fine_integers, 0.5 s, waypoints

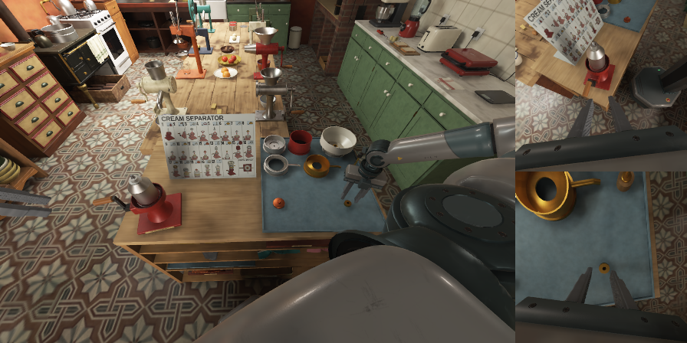R 284 -597 904, 0 1 -100, -77 -64 0, 43. L 649 314 1132, 4 -50 -87, -100 -8 0, 36. Base. Head -32 50. Camera 119 -42 1602, 54 -33 -77, -53 -85 0
28370,-59694,90422,-28386,13327,30,4306,64851,31434,113248,20138,-18507,5402,3575,0,0,0,-5544,8806

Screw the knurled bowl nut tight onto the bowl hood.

27953,-60433,85996,-28443,13354,-5,4306,64890,31439,113185,20125,-18496,5406,3575,2,-1,0,-5527,8801
